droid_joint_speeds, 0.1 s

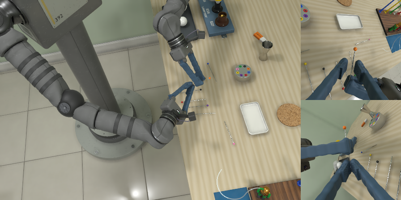R joints 53 5 -51 41 -82 90 -72, 586 119 97, -23 96 -15, 63 3 -77, 0. L joints 68 45 -82 117 57 -84 -50, 611 150 124, 68 -10 -72, 31 -85 42, 16. Camera 1006 -392 1129, -41 31 -86, 74 66 -12

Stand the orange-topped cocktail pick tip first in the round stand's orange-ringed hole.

[0.00, 0.00, 0.00, 0.00, 0.00, 0.00, 0.00, 1.00, -0.01, 0.00, 0.00, 0.02, -0.01, -0.01, 0.02, 0.87]
